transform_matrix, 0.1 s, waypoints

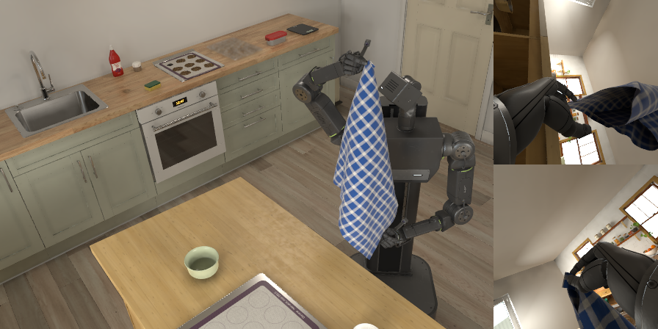R 391 -184 1627, 81 58 12, 48 -76 44, 0, tips 13 33 103, 14 46 104, 5 38 53, -8 36 47, -18 35 43. L 352 -97 928, 19 -62 76, -96 -29 0, 33, tips 13 -8 105, 13 -71 105, 5 -36 62, -8 -34 55, -18 -32 50. Camera 1780 -265 2217, -81 -19 -56, -16 98 -10
right matrix: -0.348 0.479 0.806 0.391 0.301 -0.757 0.580 -0.184 0.888 0.444 0.119 1.627; gripper: 0.000; thumb: 0.013 0.033 0.103; index: 0.014 0.046 0.104; middle: 0.005 0.038 0.053; ring: -0.008 0.036 0.047; little: -0.018 0.035 0.043
left matrix: -0.224 -0.956 0.187 0.352 0.731 -0.292 -0.617 -0.097 0.645 -0.001 0.764 0.928; gripper: 0.033; thumb: 0.013 -0.008 0.105; index: 0.013 -0.071 0.105; middle: 0.005 -0.036 0.062; ring: -0.008 -0.034 0.055; little: -0.018 -0.032 0.050

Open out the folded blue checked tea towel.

right matrix: -0.316 0.489 0.813 0.406 0.192 -0.806 0.560 -0.163 0.929 0.333 0.160 1.627; thumb: 0.014 0.042 0.100; index: 0.015 0.038 0.101
left matrix: -0.224 -0.956 0.187 0.347 0.730 -0.292 -0.618 -0.099 0.645 -0.002 0.764 0.925; gripper: 0.032; index: 0.013 -0.070 0.105; middle: 0.005 -0.037 0.062; ring: -0.008 -0.034 0.056
